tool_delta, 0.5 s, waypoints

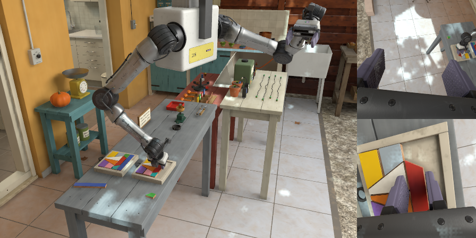R -105 892 1384, 9 86 50, 92 12 -37, 30. L 510 259 1338, -50 57 -65, -78 1 62, 94. Base. Camera 1801, 0 42 91, 100 1 0

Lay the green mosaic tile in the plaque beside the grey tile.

R507498480500500500516 B500500500
